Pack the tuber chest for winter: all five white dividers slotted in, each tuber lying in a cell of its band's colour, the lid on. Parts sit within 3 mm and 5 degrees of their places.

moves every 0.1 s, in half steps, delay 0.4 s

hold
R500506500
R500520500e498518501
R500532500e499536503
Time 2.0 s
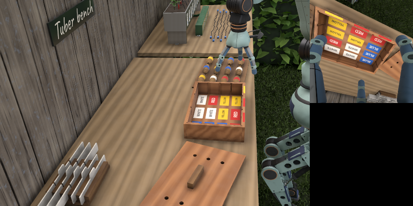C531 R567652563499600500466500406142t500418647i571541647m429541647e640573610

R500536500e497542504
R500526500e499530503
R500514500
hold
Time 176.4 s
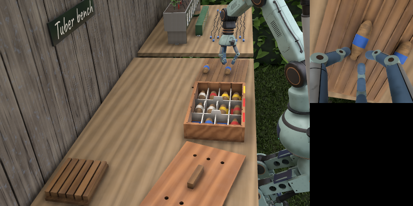C531 R580701683492597477408502539033t500466647i515509647m482511646e609597625

Rm503498500
hold
hold
hold
hold
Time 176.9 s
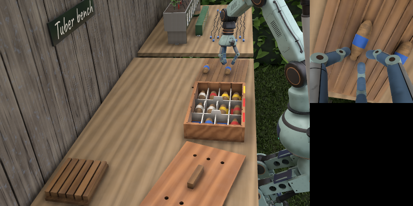C531 R580701683492597477408502539032t500466647i517510647m484509647e609597625

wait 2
R502516504
R503532505499502498500
R504534503
R504526500
R504514498
hold
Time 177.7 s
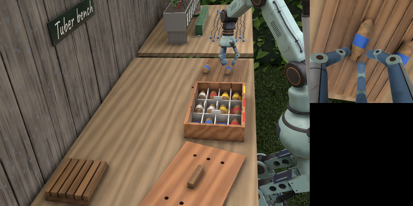C531 R580705683492597477408502539032t500466647i518510647m485509647e608599627

hold
hold
Rt500508501i497498500m505497500
hold
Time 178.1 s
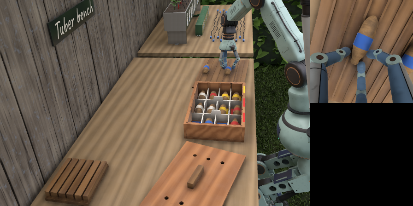C531 R580708683493597477408502540032t500466647i518510647m485509647e608600628

Rt500509500m504498500
Rt500510500i496498499m503498500
Rt500511499i495496498m504497499
Rt500513497i494494496m505494497
Rt500517494i494492496m506492496
Rt500519493i494491496m506490495
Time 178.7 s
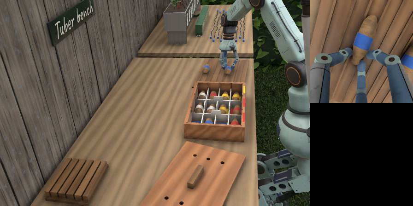C531 R581708683493597477408503540025t500472648i517510648m488508647e608600628

Rt500519492i495489495m506488494
hold
hold
Rt500508497i500497500
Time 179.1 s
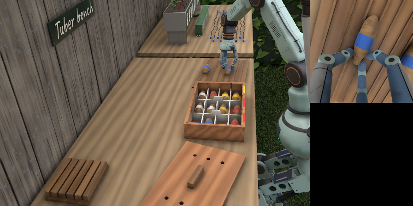C531 R581708683493597477408503540023t500474649i515511647m489509648e608600628

R500498500t500513495i499495500
R500486500t500517493i499493500
R499466498t500518492i498491499
R494438487503500501500t500518492i497489498
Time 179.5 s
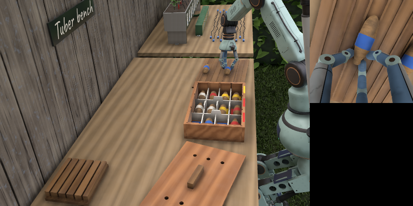C531 R581708683493597477408503540022t500475649i515511646m490508647e608600628

R488418470504498503500t500519492i496488496
R475426437507496506500
R463450407512496507500
R456472393516494510500
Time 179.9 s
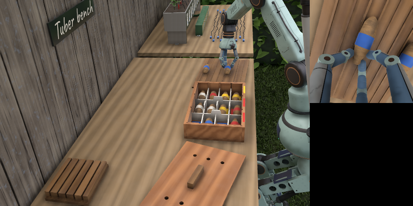C531 R580705683493597477408502540022t500475648i516511648m490508647e609599626

R454486389519494511500
R453490387519494511500
R455490386518494509500
R455490386518492509500
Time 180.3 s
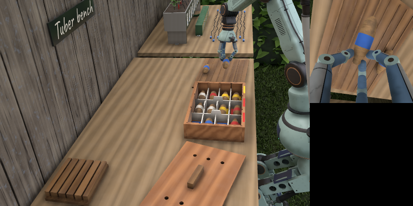C531 R575690670489598483407496537022t500475648i516510648m490508647e612588609

R453492387519492511500
R454492389519494511500
R455490386519494511500
R454492389518494509500
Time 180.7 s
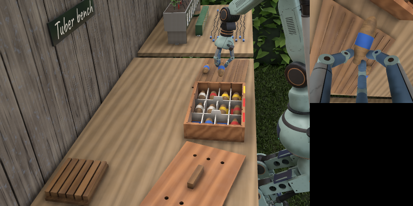C531 R564687646482598498406484531022t500475648i516510648m490508647e620579588

R452492390518494509500
R452492390519494511500
R452490388520494510500
R452492388519494508500
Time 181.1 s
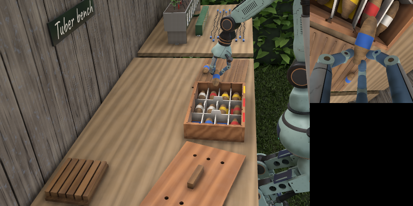C531 R554685621474596512407472523022t500475648i516510648m490508647e633576577

R450492389519494508500
R450490389520494510500
R452492388519494511500
R452496390518496509500
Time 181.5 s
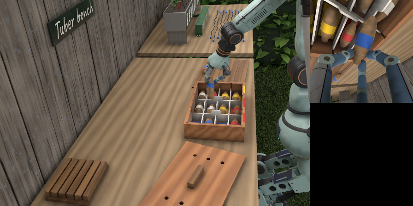C531 R544683596466591525408462513022t500475648i516510648m490508647e637576582

R454504393517496508500
R460532411512496506500
R472556436506498504500
R485556467
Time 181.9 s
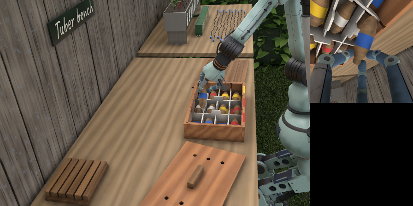C531 R533681571459583537411455503022t500475648i516510648m490508647e622578581

R496540491
R501520502
hold
R501500502
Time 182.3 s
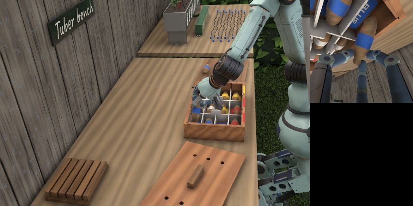C531 R524687551455578544413451496022t500475648i516510648m490508647e605584568

hold
R500500500497500499500
R499508498489498501500
R500516496480496500500
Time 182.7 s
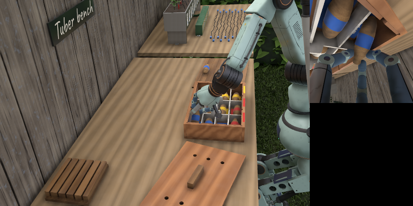C531 R524693550454578544413451496022t500475648i516510648m490508647e601586565

R501518497485496501500
R500514500
R499508498
hold
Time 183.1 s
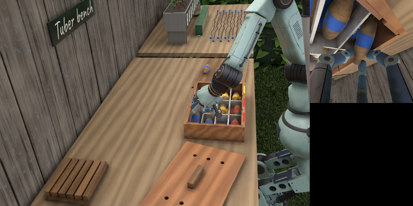C531 R524694550454580539413451498022t500475648i516510648m490508647e602585567

hold
hold
Rt500493499i499500500m495503500
Rt500495498i499500500
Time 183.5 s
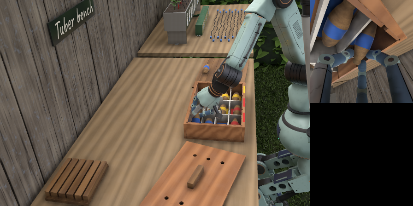C531 R524697549453581535413450499022t500475648i516510648m490508647e602585567

Rt500495498i501500500
Rt500494498i501500500
Rt500492500m499500500
Rt500496501i501500499m500498500
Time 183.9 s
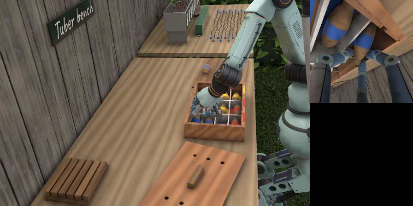C531 R524697549453581535413450499025t500471648i516510648m489509646e602585567

Rt500500501i502500499
Rt500502501
Rt500503501i501500500
Rt500503501
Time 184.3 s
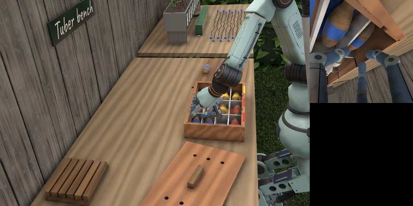C531 R524697549453581534413450499033t500464646i516510648m485511647e602585567

Rt500501500
Rt500499499
R501498502
R503486505
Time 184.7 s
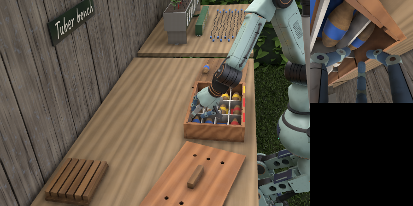C531 R524697549453581534413451499031t500467647i518510647m486509647e602585567

R502474514
R510470549495502498500
R517476587492504497500
R522484611488504494500m499500500
R523492620483506492500
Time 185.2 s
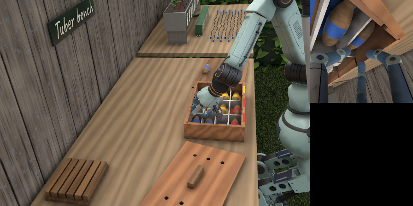C531 R524695550453581534413450499031t500466647i518510647m486509647e604584569

R525496623480508490500
R525498623481508489500
R524498621481506489500
R524496621481506489500
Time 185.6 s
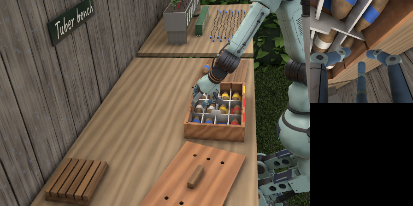C531 R528690570457585529412454505032t500466647i518510647m485509647e617579580

R521496620482506491500
R521498620481506489500
R522498622481506489500
R523498624481506489500
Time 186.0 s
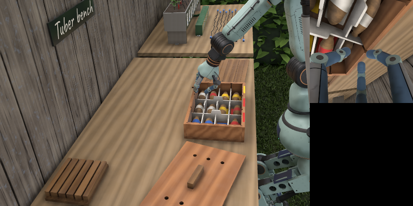C531 R532690594464591519409461516032t500466647i518510647m485509647e623578582

R523498624481506489500
R520498623483506488500
R520498623483506488500
R522498622483506488500
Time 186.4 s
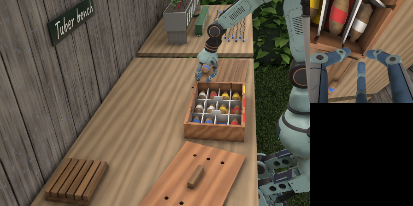C531 R537689621472596507408471525032t500466647i518510647m485509647e620579585

R523498624483506488500
R523500624483506488500
R522502622483504488500
R521510620486504489500
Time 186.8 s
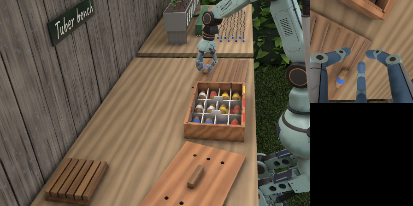C531 R543689648480598494407483533032t500466647i518510647m485509647e609585597

R517538598491504491500
R511560570496502495500
R505558538
R501542511
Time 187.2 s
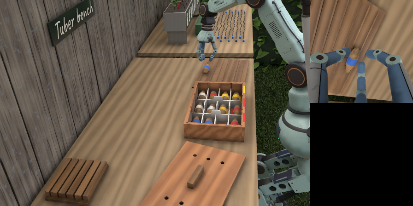C531 R548688675489597480408497538032t500466647i518510647m485509647e601598619

R500522500
hold
hold
hold
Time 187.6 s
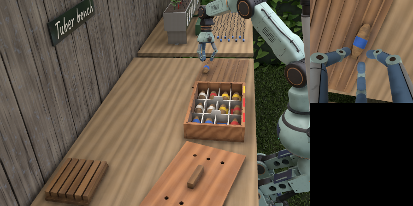C531 R551700692493597475408503540032t500466647i518510647m485509647e597613634

R499516503
R498532505501500497500
R500532504
R503526501
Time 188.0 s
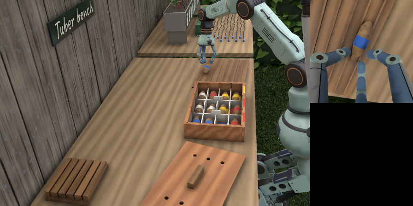C531 R551701691492597476408503540032t500466647i518510647m485509647e597613634

R504516498
hold
hold
Rt500509500i497498499m505497500
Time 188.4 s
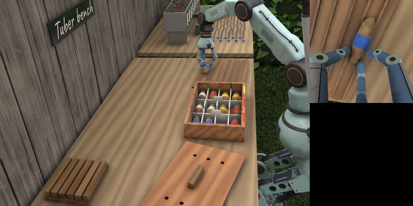C531 R551708692494597476408504540032t500466647i518510647m485509647e596615636

Rt500508501
Rt500507501
Rt500507501i496497499m504497499
Rt500508500i495496499m506495498
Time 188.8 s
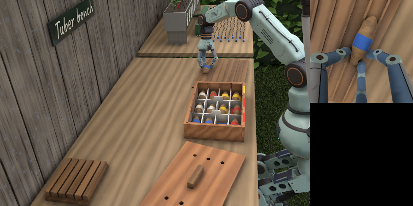C531 R552708692493597476408503540032t500467647i518510647m485509647e596615636

Rt500511499i494495499m506494498
Rt500515496i494494498m506492497
Rt500519493m507491495
Ri495493496m506490495
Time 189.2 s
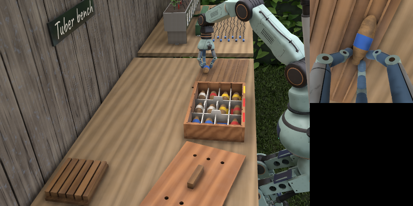C531 R552708692494597476408504540025t500472649i516510647m488508648e596615636

hold
hold
hold
R500486500
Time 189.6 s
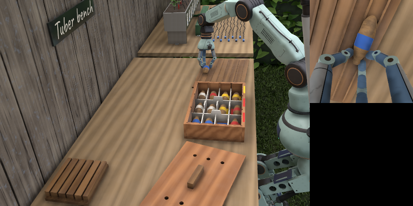C531 R552708692494597476408504539022t500474649i515510648m489508648e596615636

R499468498
R500438487
R500418467503500501500
R499428432506500499500
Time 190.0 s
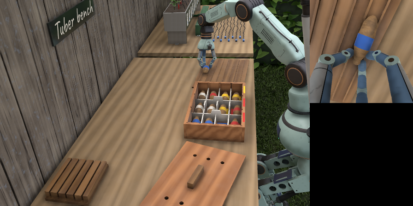C531 R552707692494597476408504539022t500475649i514510647m490508648e596615636

R497450400510498498500
R496474383512496497500
R497488376512496497500
R497492377511498495500
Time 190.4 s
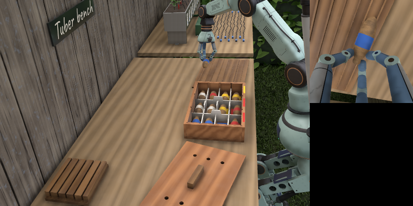C531 R552694687493597478408502540022t500475649i514510647m490508648e598608631

R497492377514498496500
R497492377514496496500
R497492377512496497500
R496492378511498495500
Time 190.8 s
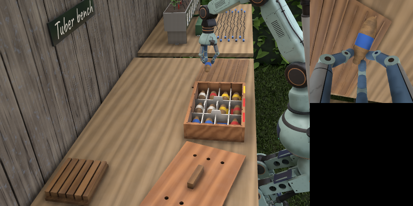C531 R551689661496599488407501538022t500475649i514510647m490508648e603592610

R497492377511498495500
R498494379512498497500
R497494377512496497500
R496492378511496495500
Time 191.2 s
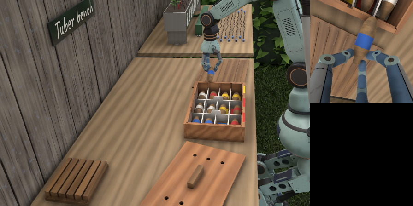C531 R550687634498600499407499536022t500475649i514510647m490508648e612582592

R496492378511498495500
R494494379512498497500
R496494378511498495500
R495494376513498494500
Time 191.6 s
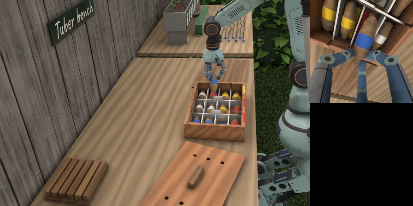C531 R550685607501600509406498533022t500475649i514510647m490508648e621579583

R493494377511498495500
R494498379509498496500
R495506381509498496500
R496532402507498497500
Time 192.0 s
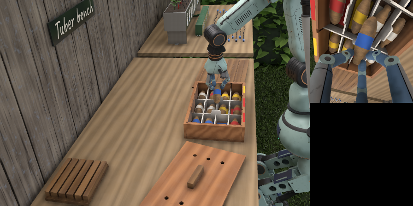C531 R549684580504598519405498531022t500475649i514510647m490508648e622578582

R497558428
R496558464499500498500
R498542490
R500520500
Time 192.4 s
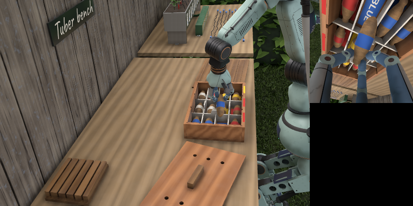C531 R548686552506596529404497529022t500475649i514510647m490508648e609582573

hold
R500500500
hold
hold
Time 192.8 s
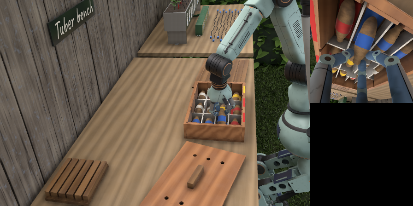C531 R548696547507596529404498529022t500475649i514510647m490508648e603585569

R497506499493502503500
R497514499487506506500
R500516500491504504500
R499514498
hold
R500502500
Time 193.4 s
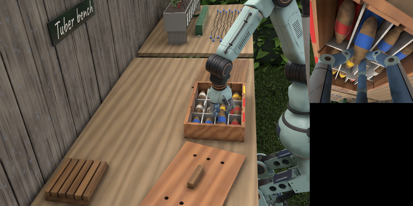C531 R548696547506596526404497530022t500475649i514510647m490508648e603584570

hold
hold
Rt500491499i502501500m498501500
Rt500494498i504502500m496502500
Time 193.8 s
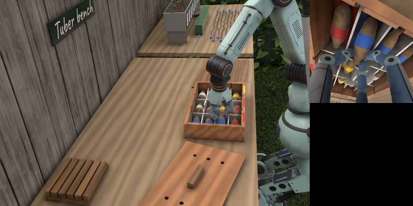C531 R548699546504597523405497531022t500475649i514510647m490508648e603584570

Rt500495498i505503500m495503500
Rt500492499i503501500m497502500
Rt500494500i501499500m499500500
Rt500498500m500499499
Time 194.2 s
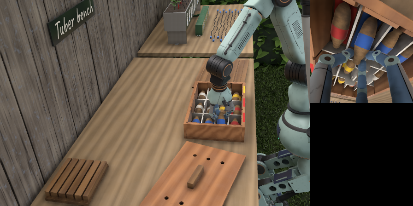C531 R548699547504597523405497531023t500473649i514510647m489508648e603584570

Rt500502500m500498499
hold
hold
hold
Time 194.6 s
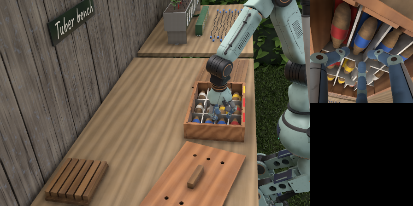C531 R548699547504597523405497531035t500463647i519512647m485510647e603584570

R500492500
R500482500
R502468499
R500458500
R500464500
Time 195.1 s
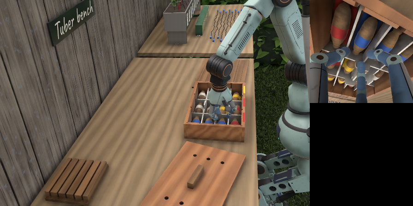C531 R548699547504597523405497531032t500466647i518511647m486508647e603584570

R500476500
R500488500
hold
hold
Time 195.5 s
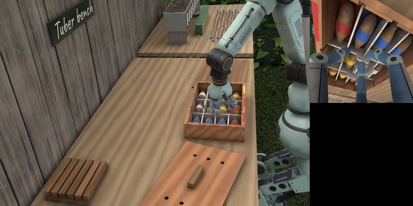C531 R548691546504597522405497531032t500466647i518511647m486508647e606583572

Rt500501500
Rt500512501i499500502m500500502
Rt500530501i497500505m501499504
Rt500549493i495501507m500499507
Rt500553483i499503507
Rt500537483i495500502m495502505
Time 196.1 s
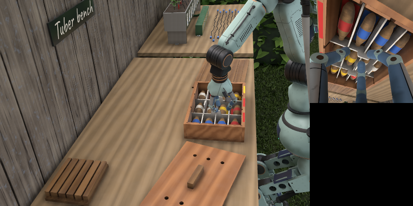C531 R548689546504597523405497531032t500466647i518511647m486508647e608582572

Ri495498500m500500502
Rt500503497m506497499
Rt500497502i497497497m509495495
Rt500488508i497496486m507496484
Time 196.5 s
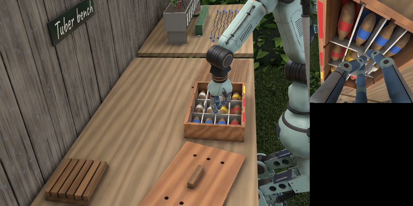C531 R548689546504597523405497531025t500522639i517514656m484509654e608582572

Rt500477512i500496468m499501467
Rt500478511i507500460m493505463
Rt500478509i508503469m492506473
Rt500483508i503504481m497505482
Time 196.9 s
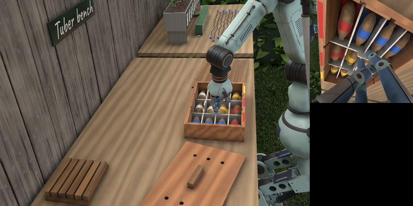C531 R548689546504597523405497531024t500530633i512511654m488506654e608582572

Rt500492502i503503497m497503496
Ri502501498m498501496
R498500501
R488504503498500501500i500500498
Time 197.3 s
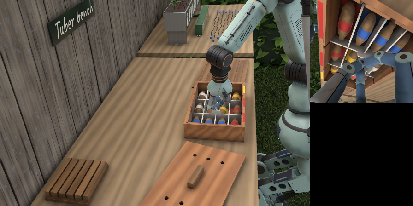C531 R548689546504597523405497531010t500508644i514507615m486507616e608582572

R475510507495498504500
R451522514489492510500
R432534521481488516500
R423540525478486519500
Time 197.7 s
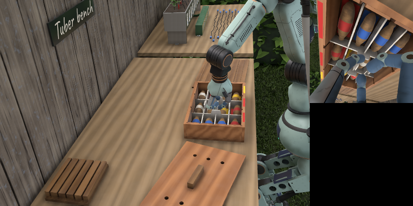C531 R548689547504597523405497531009t500500646i517509609m484509609e608582572

R425538524481488520500
R444530518487492515500
R468518511493494508500
R485508505
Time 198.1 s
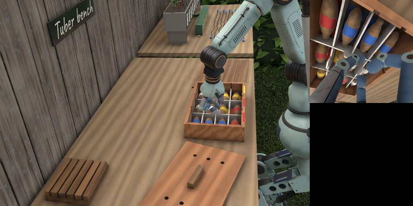C531 R535695550495599512404492526009t500500646i517509609m484509608e603584574

hold
hold
hold
R500506500
